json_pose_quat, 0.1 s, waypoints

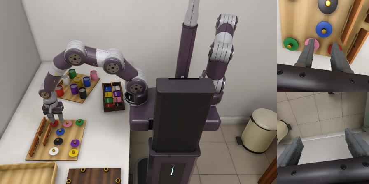R 308 -273 113, 0 0 -100, 0 100 0, 94. L 37 623 102, 1 -1 -100, -2 100 -1, 38. Base. Camera -809 193 1072, 74 -1 -67, -1 -100 1
{"right": {"position": [0.308, -0.273, 0.113], "rotation": [0.001, 0.000, -1.000, 0.000], "gripper": 0.094}, "left": {"position": [0.037, 0.623, 0.102], "rotation": [0.003, -0.009, 1.000, -0.007], "gripper": 0.038}, "base": [0.000, 0.000, 0.000]}

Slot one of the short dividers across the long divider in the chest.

{"right": {"position": [0.309, -0.274, 0.112]}, "left": {"position": [0.012, 0.644, 0.100], "rotation": [-0.001, -0.027, 1.000, -0.003], "gripper": 0.040}}
